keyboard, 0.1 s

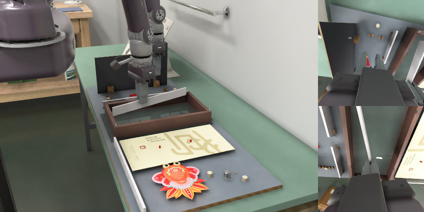R -56 435 950, 0 100 -1, 58 0 -82, 5. L -14 415 1180, 1 100 0, 33 0 -94, 26. Base. Camera 524, 0 44 90, 100 0 0

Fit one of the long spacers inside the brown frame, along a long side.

R> f8 w2 x5
